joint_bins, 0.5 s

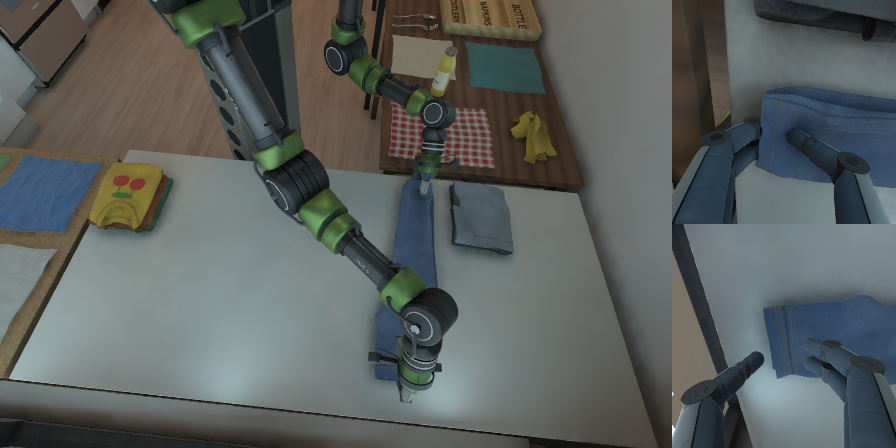R joints 7 32 62 -28 -69 -128, 691 -337 73, -2 5 -100, -58 81 5, 44, tips 0 -31 145, 12 30 147, -12 30 147. L joints -5 -11 108 34 -68 126, 442 123 17, 4 -6 -100, 59 -81 7, 6, tips 0 11 141, 12 -12 143, -12 -12 144. Torso joints 647. Base. Camera 609 -499 838, -29 38 -88, 76 65 3

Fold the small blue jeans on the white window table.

128 128 128 128 128 128 88 128 128 128 128 128 128 128 128 128 129 127 127 135 134 122 0 128 125 127 128 131 128 128 131 128 128 128 128 128
